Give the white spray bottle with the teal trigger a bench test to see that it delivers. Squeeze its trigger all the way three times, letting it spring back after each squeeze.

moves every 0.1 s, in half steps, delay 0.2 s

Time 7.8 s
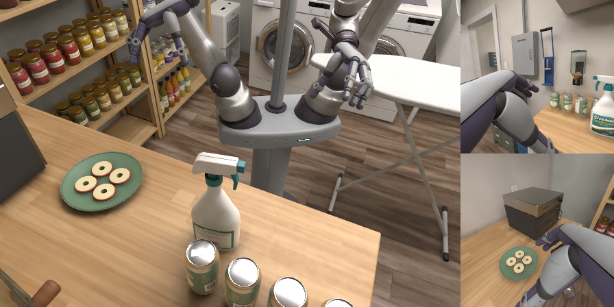C544 R457591425498583445400502507105t516488636i528615637m506616638r482616634 L561604408454567441461544581106t517512636i528385637m505384638r482384634

hold
Lm500501500
Lm500519500r501510502
Lm500542495r504541499
Lm500564476r506569479
Li500501500m500558461r505567459
Lr503539464
Lm500512483r501514480
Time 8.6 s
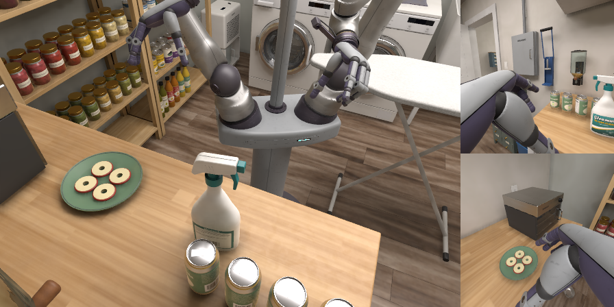C544 R457591425498583445400502507105t516488636i528615637m505616638r482616634 L561604408454567441461544581082t517512636i528385637m505442624r487442624

Lm500503495r500505490
Lr500503491
R501504494503496498500t500506501i499494501m500494500r501494500 L492498495502498503500
R504508483509490492500t500511501i499489501m500488500r501488500 L482496486504494510500r500501497
R505514471514484489500t500507501i499489500m500489500r501489500 L471496476507492515500
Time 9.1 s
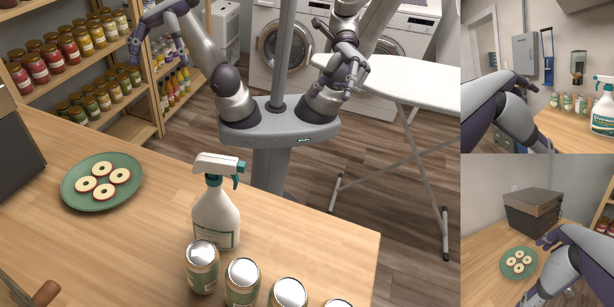C544 R458591425498584445400502507105t516488636i528614637m505616638r482616634 L561604408454567441461544581071t517512636i528386637m505464599r489469590

R506518461516478485500t500505500i500497500m500495500r500496500 L461494472509490518500
R503518453516474480500t500501500m500500499r500498500 L456492468508488521500
R501516450513472480500t500508501i500498501m500498500 L455492469509486522500
R501518445508470483500t500501500i500498500m500498500 L455494469509486522500
R500518443504470483500t500505500 L455494469508486521500
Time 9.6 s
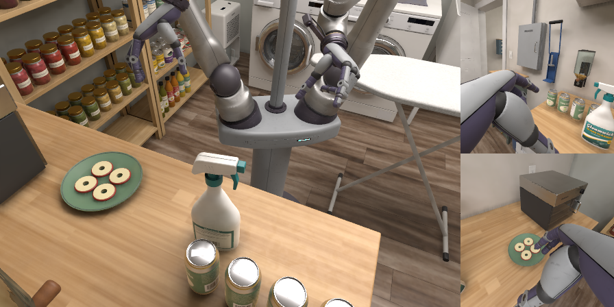C544 R460596416520589459402516489090t517499637i527605638m506605637r483604634 L551602401449563441447531579071t517512636i528386637m506464599r489469588

R498518440501468483500t500512500i500495500m500496500 L456494468507486522500
R498522437499466484500t500499500i500502500m500499500 L455494467508486524500
R496524437494468487500t500494499i500501499m500501500 L456496468507486522500
R496526437491468486500t500492499 L456496468507486522500
R496528437487468487500 L456496468507486522500
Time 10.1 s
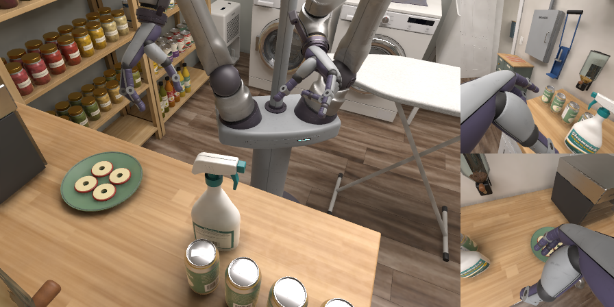C544 R461601400544585471413532461079t517506638i527602639m506601638r483604634 L539600392445557439432512573071t517512636i528386637m505464599r489469588

R496530434484470489500 L456496468507486522500
R496530434482472490500 L456498471507486522500
R498534433479472489500 L456498468505486523500
R499534434477472491500 L456498468505486523500
R501536433476474492500 L458498467505486523500
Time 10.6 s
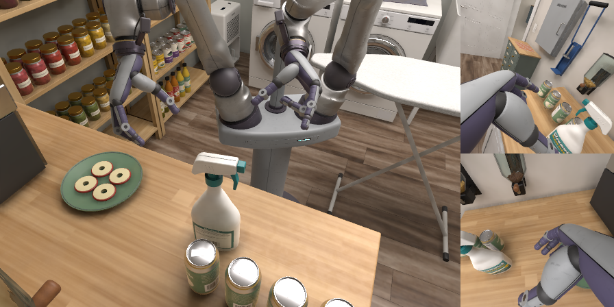C544 R461609381563574476435533432086t516500637i527603638m506603638r483604634 L525599383442549435422490562071t517512636i528386637m505464599r489469588

R505540433474476493500 L458500467505486523500
R510542433472476494500 L458502467505486523500
R516544436472476494500 L460504466505486523500
R524544440472476494500 L460504463505488523500
R529542449475478494500 L464506466504488521500
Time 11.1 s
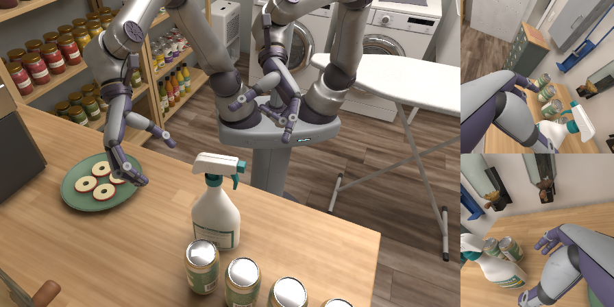C544 R462618364572565476454519414086t516500637i527603638m506603638r483604634 L515599374442541430419472551071t517512636i528386637m506464599r489469588

R530538458478480495500 L469508470503490519500
R527530469482484495500 L476506477503492517500
R522524479487486494500 L481506481503494512500
R514514489491492496500 L488504489502496506500
R507504496 L498502497499498503500
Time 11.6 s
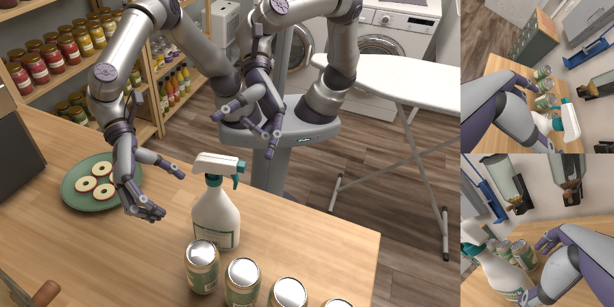C544 R470628352580556478472502404086t516500637i527603638m505603638r483604634 L506600366442533425421454541071t517512636i528386637m505464599r489469588

L500500500
hold
hold
R507506500
R522512501500498500500
R536520496
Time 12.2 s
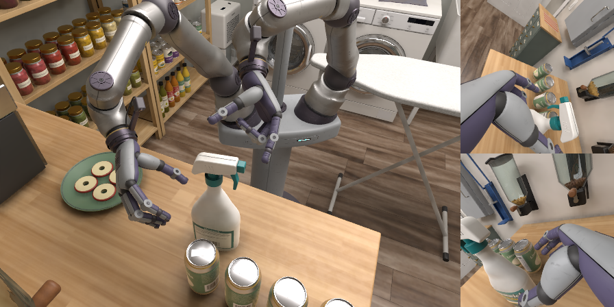C544 R471629351581555477473500404086t516500637i527603638m506603638r483604634 L505601365443532425421454540071t517512636i528386637m506464599r489469588

R545526493
R550530492500498500500
R549530491
R545530488
R540526492t500501500i500498500m500499500
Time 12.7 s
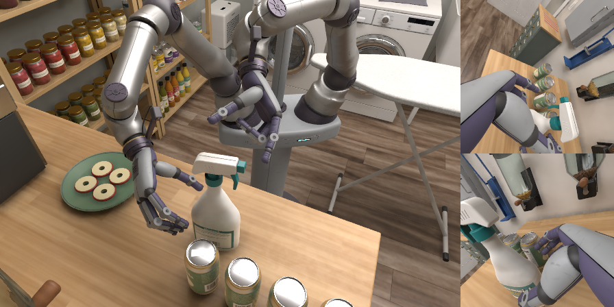C544 R481634350581555479474500403086t516500637i527603638m505603638r483604634 L505601365443532425421454540071t517512636i528386637m505464599r489469588

R531520492t500506500i499493500m500495500r500495500
R520514494
R512510497t500505500m500495500r500495500
Rt500505500i500496500m500499500r500496500
Rt500509500i500494500m500497500
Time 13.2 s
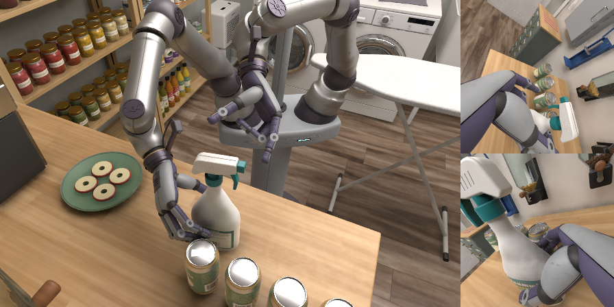C544 R490641348581555479475500403076t517505637i527596638m506598638r484599634 L505601365443532425421454540071t517512636i528386637m505464599r489469588

Rt500501500i500498500m500499500r500499500
Rt500504500i499495500m500495500r500495500
Rt500504500i499495500m500495500
Rm500495500r500495500
Rt500504500i500495500m500495500r500495500
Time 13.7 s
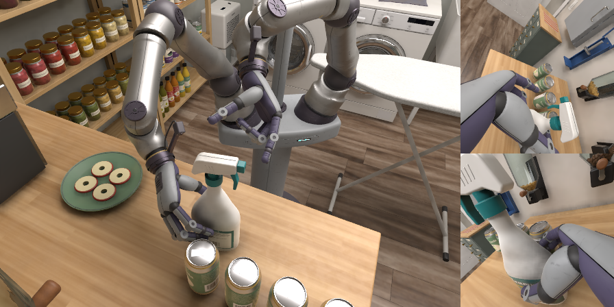C544 R491641348581555479475500403064t517511637i526590638m506594638r484594634 L505601365443532425421454540071t517512636i528386637m506464599r489469588

Rt500504500i500495500m500495500r500495500
Rm500495500r500495500
Rt500499500i500501500m500495500r500495500
Rm500495500r500495500
Rt500501500i500500501m500500499r500495500
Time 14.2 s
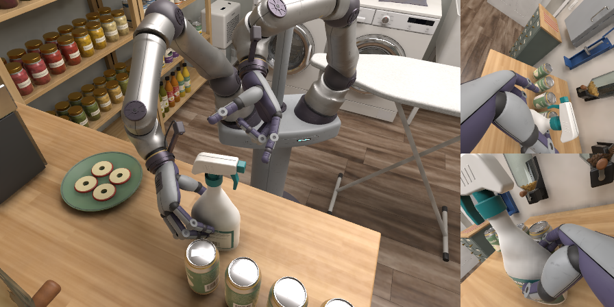C544 R490641348581555479475500403054t517515637i526585638m506587638r485587634 L505601365443532425421454540071t517512636i528386637m505464599r489469588

Rt500509499i500495499m500498499
Rt501517498i499491499m500496499
Rt501521497i499489498m500494499r500496499
R502500503500504500500
R504500510500512500500t501521497i499489499m500493499
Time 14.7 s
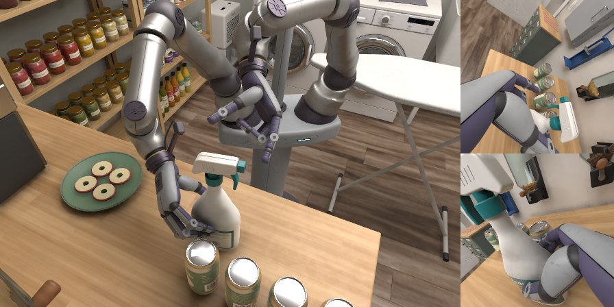C544 R491641348581555479475500403052t517516637i525584638m505584637r485582634 L505601365443532425421454540071t517512636i528386637m505464599r489469588

R508498516500522500500
R510498524500528500500i499488498
R512500526502526499500
R508502521502522499500
R507502515502514499500
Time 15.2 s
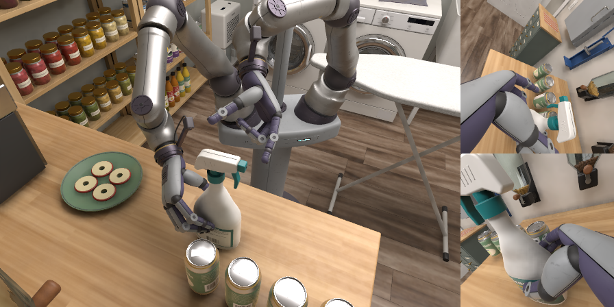C544 R492641351576555465458499409050t516517637i525584638m506584638r485583634 L505601365443532425421454540071t517512636i528386637m506464599r489469588

hold
hold
hold
L495504492
L488510484
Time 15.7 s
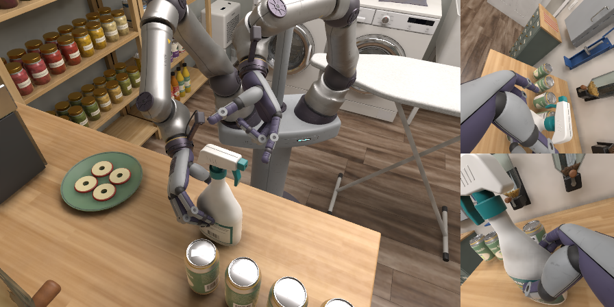C544 R493641353573555459451500413050t516517637i525584638m506584638r485582634 L505601365443532425421454540071t517512636i528386637m506464599r489469588

L482516476500498500500
L478514469
L477516467500498500500
L477514467
L479512471
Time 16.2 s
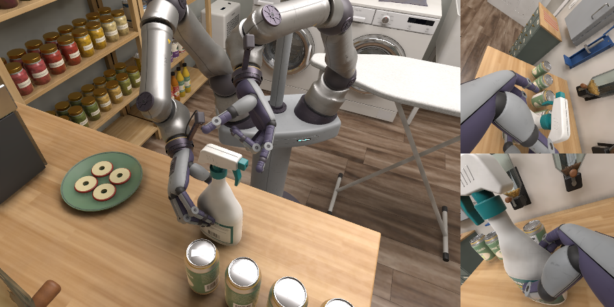C544 R493641353573555459451500413050t516517637i525584638m505584638r485582634 L502603360443532424421454539071t517512636i528386637m505464599r489469588

L482510476
L487508482
L491506486
L496502493
hold
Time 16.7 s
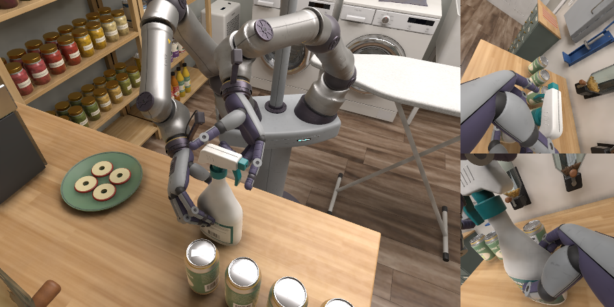C544 R493641353573555459451500413050t516517637i525584638m506584638r485582634 L496607353444532424420453539071t517512636i528386637m505464599r489469588

hold
Lt500497501i499506501
Lt500495501i499508501
Li499507501
Lt500494500i500505500
Lt500495500i500504500
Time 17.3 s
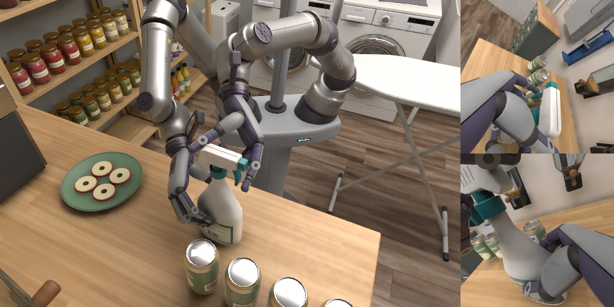C544 R493641353573555459451500413050t516517637i525584638m505584638r485582634 L496607352444532424420454539065t517510636i528392638m505464599r489469588

Lt500495500i500504500
Lt500495500i500504500
Lt500495500i500504500
Lt500495500i500499500
Lt500493501i500507501m500500499r500500499
Lt500478501i498523500m500502496r500501496
Lt501465498i497537496m500502495r500502495
Lt502461497i497538495m500502495r500501495
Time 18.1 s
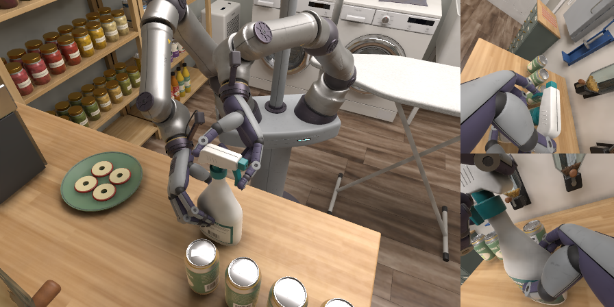C544 R493641353573555459451500413050t516517637i525584638m505584638r485582634 L496607352444532424421454539052t517499637i527398638m506464599r489469588

Lt501460494i497534493m500502495r500501495
Lt500458493i497533493m500502495r500501495
Lt500459493m500502495r500501495
Lm500501495r500501495
Lt500469497i498526496m500501497
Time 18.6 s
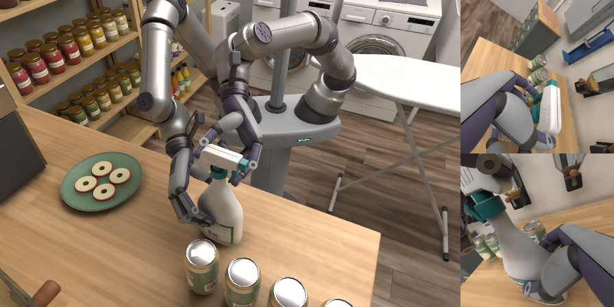C544 R493641353573555459451500413050t517517637i525584638m505584638r485582634 L495607353443532424421453539040t518494637i526408639m506467591r489471580

Lt500490500i499509499m500500501r500500501
L503500498t500501500i500499500m500499503r500499503
Lt500501500i500499500
Lt502499500i500501500
Lt502498501i500502501r500500501
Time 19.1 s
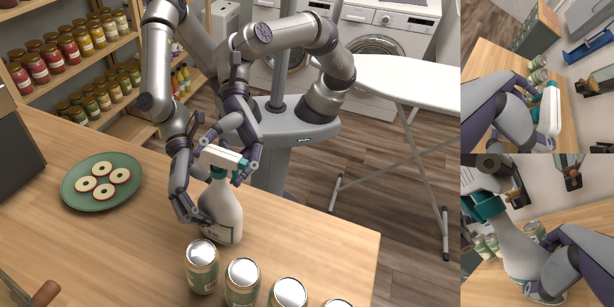C544 R493641353573555459451500413050t517517637i525583638m506584638r485582634 L496607352444532424421453539047t516499637i527403639m505468589r489472578

Lt502501501i500498501m500500502r500500502
Lt502508500i501491500m500498505r500499505
Lt501513498i501485498m500497507r500499507
Li501486498m500497506r500499506
Lt499504499i501494499m500498504r500499504
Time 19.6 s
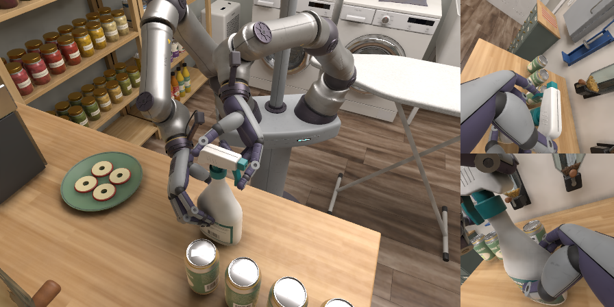C544 R493641353573555459451500413050t517517637i525583638m505584638r485582634 L496607352444532424420454539059t518506637i527394639m505466593r489471582

hold
hold
Li500501500m500500501r500500501
hold
hold
hold
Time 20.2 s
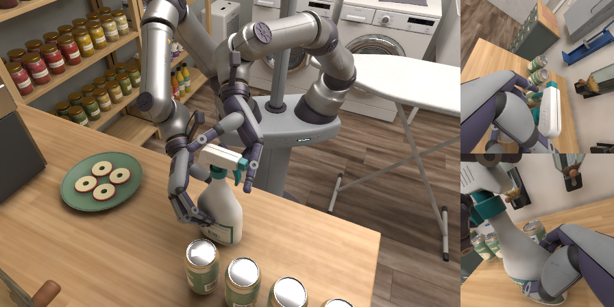C544 R493641353573555459451500413050t517517637i525583638m506584638r485582634 L496607352444532424420454539072t517513635i528385637m506464598r489470587

Rt502521496i499490498m500493497r500497500
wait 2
Lt500493501i500506501
Lt500490501i499509501
hold
Lt500494500i500506500
Lt500494500i500505500
